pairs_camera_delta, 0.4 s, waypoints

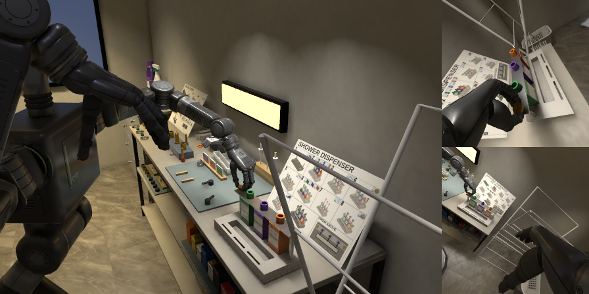R -154 -2 519, 2 93 37, 90 -18 39, 96, tips 15 -12 123, 21 106 124, 4 106 125, -13 107 122, -28 104 102. L 74 141 1202, 3 93 38, -70 -25 67, 18, tips 16 -31 124, 23 -64 125, 6 -63 125, -10 -43 56, -22 -42 51. Base. Camera 736, -2 -93 -37

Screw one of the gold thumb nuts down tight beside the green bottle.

R: position x=+0 y=+0 z=+0 thumb thumb_x=+0 thumb_y=+0 thumb_z=+0 | L: position x=+1 y=+0 z=+0 rotation rx=+0.8 ry=+32.9 rz=+13.4 grip=-15 thumb thumb_x=-1 thumb_y=-17 thumb_z=-6 index index_x=-2 index_y=+10 index_z=-3 middle middle_x=-1 middle_y=+9 middle_z=-4 ring ring_x=+0 ring_y=+0 ring_z=+0 little little_x=+0 little_y=+0 little_z=+0 | base forward=+0 left=+0 turn_left=+0.0
